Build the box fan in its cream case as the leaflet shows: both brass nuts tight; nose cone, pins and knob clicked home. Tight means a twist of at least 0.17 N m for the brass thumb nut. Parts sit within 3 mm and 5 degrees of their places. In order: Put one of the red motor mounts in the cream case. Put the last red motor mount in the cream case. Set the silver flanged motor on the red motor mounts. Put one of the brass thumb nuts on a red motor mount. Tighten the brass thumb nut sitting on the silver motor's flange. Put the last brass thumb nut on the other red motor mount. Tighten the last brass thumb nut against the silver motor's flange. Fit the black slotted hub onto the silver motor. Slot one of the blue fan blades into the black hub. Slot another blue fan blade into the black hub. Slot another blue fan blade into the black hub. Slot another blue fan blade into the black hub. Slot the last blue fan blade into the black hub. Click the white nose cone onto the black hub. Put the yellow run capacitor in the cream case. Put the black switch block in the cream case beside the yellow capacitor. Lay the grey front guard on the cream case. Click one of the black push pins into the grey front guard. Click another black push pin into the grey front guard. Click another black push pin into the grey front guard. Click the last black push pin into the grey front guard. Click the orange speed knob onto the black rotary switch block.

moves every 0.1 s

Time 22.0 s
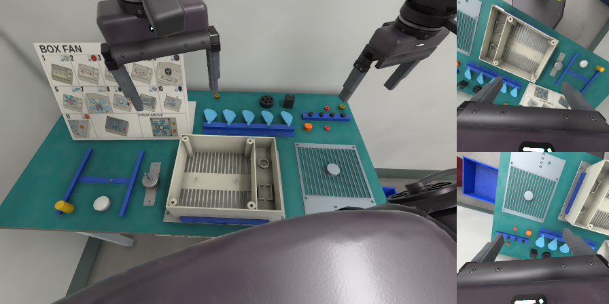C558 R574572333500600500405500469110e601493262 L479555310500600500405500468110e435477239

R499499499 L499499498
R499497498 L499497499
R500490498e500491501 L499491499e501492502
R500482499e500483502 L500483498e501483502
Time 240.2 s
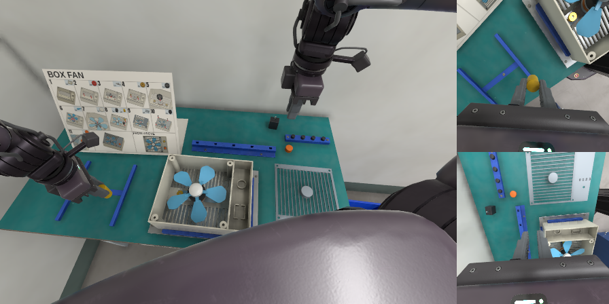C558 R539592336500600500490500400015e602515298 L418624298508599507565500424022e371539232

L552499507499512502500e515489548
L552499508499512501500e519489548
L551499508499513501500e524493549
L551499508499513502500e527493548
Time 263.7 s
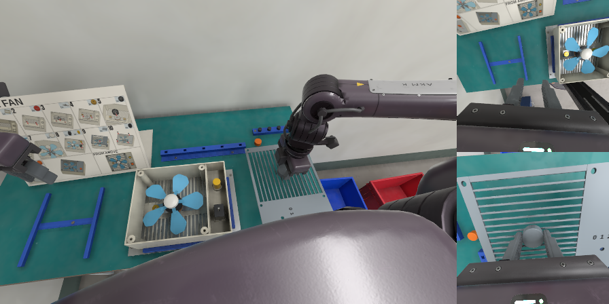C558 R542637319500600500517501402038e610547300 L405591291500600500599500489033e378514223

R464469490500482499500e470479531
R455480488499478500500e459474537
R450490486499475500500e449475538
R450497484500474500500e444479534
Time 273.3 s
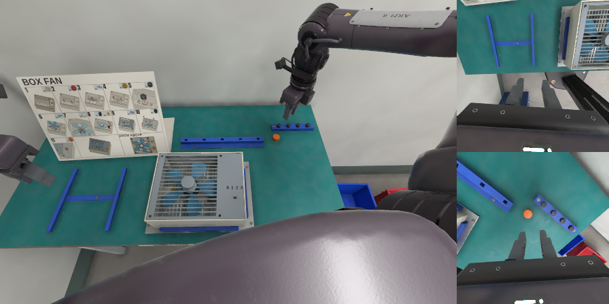C558 R552627367500600500571500570025e598532311 L404591290500600500599501489033e378514225

B470526550
B478519538
B489509519
hold
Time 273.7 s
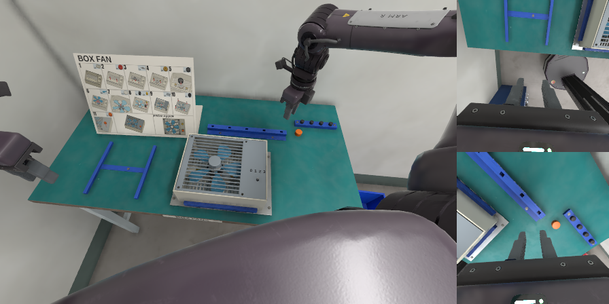C557 R554626370501600501571499570025e597533316 L406591292500600501599500489033e380514226

hold
hold
hold
hold
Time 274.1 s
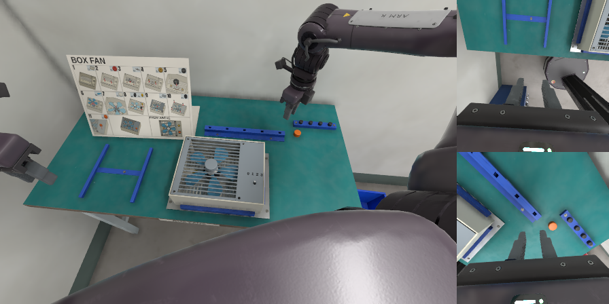C558 R553627368500600500571500570025e595532312 L405591291500600500599500489033e378514222

hold
hold
hold
hold
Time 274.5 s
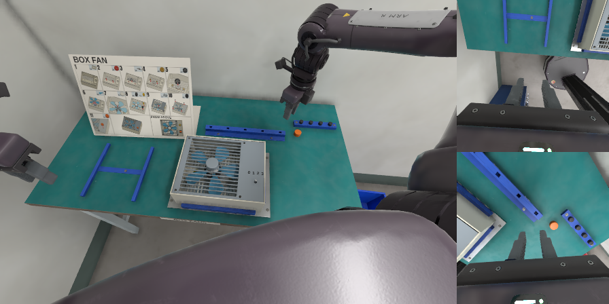C558 R553627368500600500571500570025e595532312 L405591291500600500599500489033e378514222

R511499507500498500500
R522499515500496500500
R532501523500494500500
R539505528500492500500e493509507
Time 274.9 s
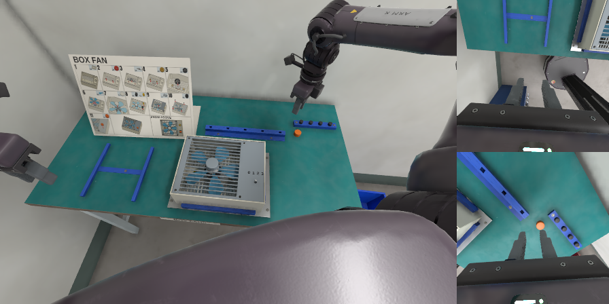C558 R564628377500600500566500575025e594533313 L405591291500600500599500489033e378514223

R538515528500492500500e491518510
R532526523500494500500e488522512
R522535516501496500500e486524512
R512538509501497500500e488526511
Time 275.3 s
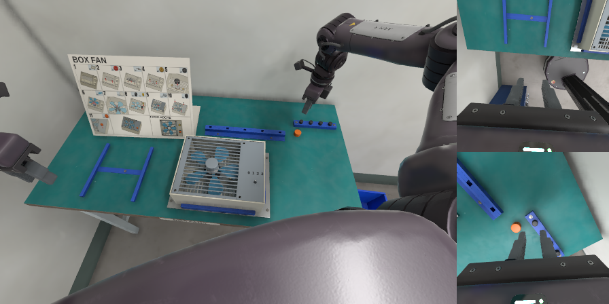C558 R576641386500600499559501581025e590542317 L405591291500600500599500489033e378514222

R505533502
R501525499
R500515498
R500506499
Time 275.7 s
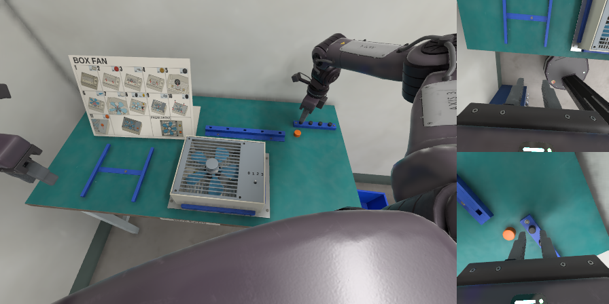C558 R577651387500600500558500581025e587549319 L405591291500600500599500489033e378514222

R499501499
R499500498
hold
hold
R499506499
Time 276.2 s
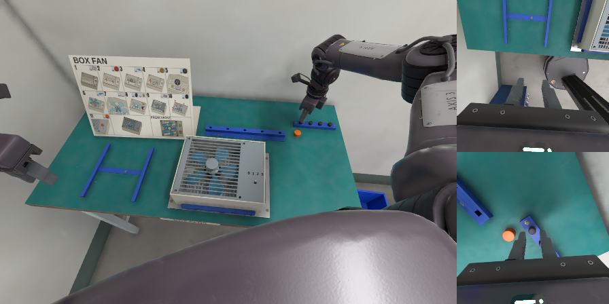C558 R577652387500600500558500581025e587550319 L405591291500600500599500489033e378514222

R499512498
R499512498
R500509499
R500506499
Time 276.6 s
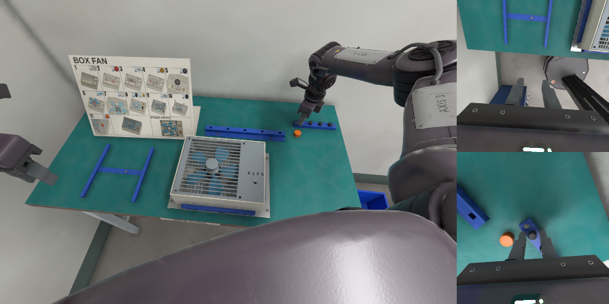C558 R577657387500600500558500581025e586553320 L405591291500600500599500489033e378514222

R499503498
hold
hold
R500499499500500500475
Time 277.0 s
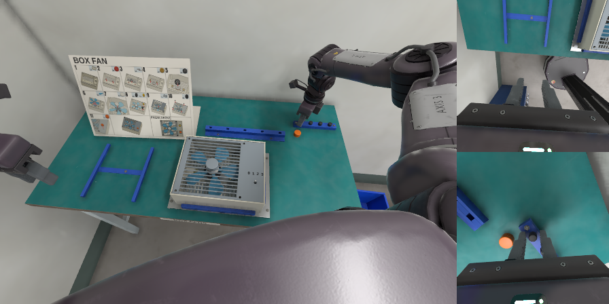C558 R577658387500600500558500581025e585553320 L405591291500600500599500489033e378514222

hold
hold
hold
hold
hold
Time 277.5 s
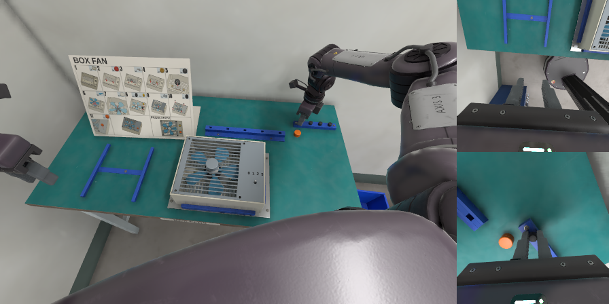C558 R577658387500600500558500581014e585553320 L405591291500600500599500489033e378514222

R500496498
R500485498
R500472499
R499459498
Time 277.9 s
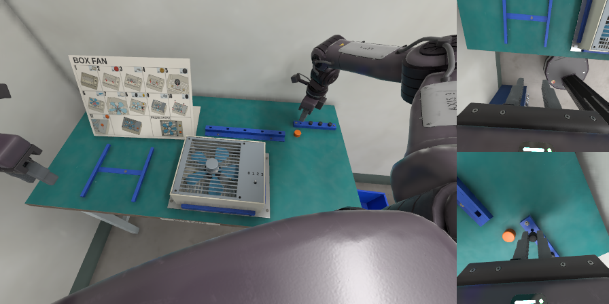C558 R577652387500600500558500581014e587550319 L405591291500600500599500489033e378514222

R497450497
R489447495
R479452491
R466464487
